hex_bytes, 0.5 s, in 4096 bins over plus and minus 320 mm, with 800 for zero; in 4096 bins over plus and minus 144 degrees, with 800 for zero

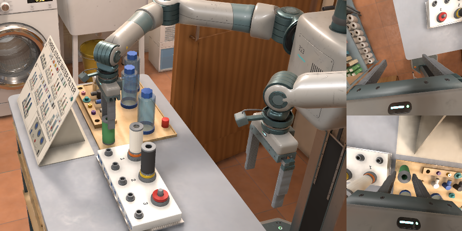R -164 1009 1418, 0 100 0, -39 0 92, 57. L 265 804 902, 0 100 0, -34 0 94, 128. Base. Camera 1110, 3 57 82, 100 -6 0

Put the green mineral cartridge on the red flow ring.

8027FF8358008008008DB800800800800800800000800800800
